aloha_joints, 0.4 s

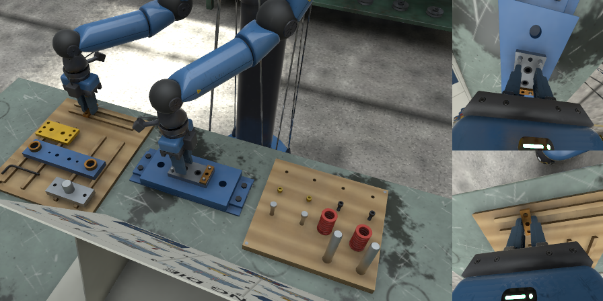R joints 43 -2 95 0 -94 -35, 335 -449 15, 0 0 -100, 13 99 0, 17. L joints -39 33 51 -5 -87 122, 501 -105 42, 1 10 -99, -99 13 0, 28. Torso joints 825. Base. Camera 1111 138 842, -64 -14 -75, -22 98 1
[-0.687, 0.578, 0.886, -0.086, -1.519, 2.130, 0.29, 0.742, -0.027, 1.660, 0.001, -1.634, -0.611, 0.18, 0.825, 0.000, 0.000, 0.000]

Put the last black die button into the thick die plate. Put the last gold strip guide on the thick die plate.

[-0.687, 0.573, 0.910, -0.086, -1.538, 2.128, 0.13, 0.738, -0.030, 1.686, 0.001, -1.654, -0.607, 0.00, 0.825, 0.000, 0.000, 0.000]
